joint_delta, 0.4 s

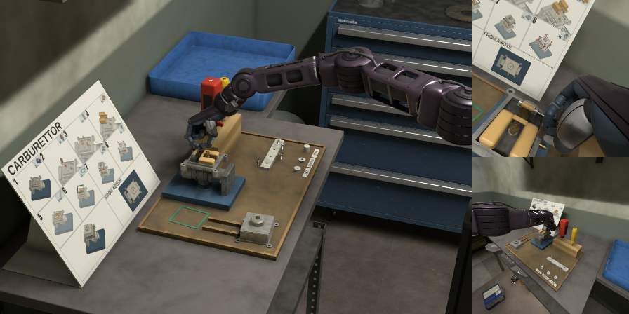R joints 94 127 -111 53 112 -36 8, 27 -769 1009, 31 3 -95, 11 -99 0, 0, tips 15 33 90, 16 44 92, 6 37 57, -8 35 50, -18 34 46. Torso joints 752. Base. Camera 1495 -35 2002, -78 -34 -53, -40 91 1

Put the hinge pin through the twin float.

R492497498511495507516500t500502499i500498499m500500500l500500499 B500500500
